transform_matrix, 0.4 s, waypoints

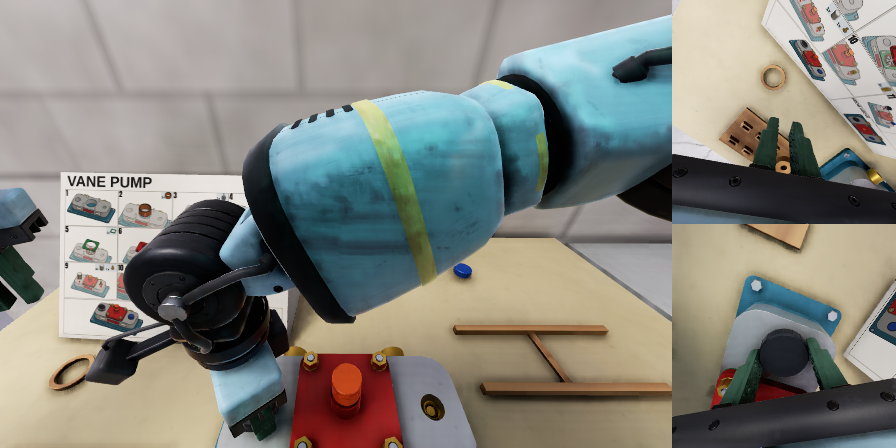R 372 94 88, 0 1 -100, 83 56 1, 51. L 441 386 186, 1 0 -100, 50 -87 0, 14. Base. Camera 236 0 407, 86 0 -51, 0 -100 0
right matrix: -0.564 0.826 0.004 0.372 0.826 0.564 0.006 0.094 0.002 0.006 -1.000 0.088; gripper: 0.051
left matrix: 0.867 0.498 0.007 0.441 0.498 -0.867 0.001 0.386 0.006 0.003 -1.000 0.186; gripper: 0.014
base: 0.000 0.000 0.000

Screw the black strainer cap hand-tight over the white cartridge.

right matrix: -0.578 0.816 0.004 0.373 0.816 0.578 -0.002 0.093 -0.004 0.002 -1.000 0.089; gripper: 0.066
left matrix: 0.867 0.498 0.007 0.441 0.498 -0.867 0.001 0.386 0.006 0.002 -1.000 0.186
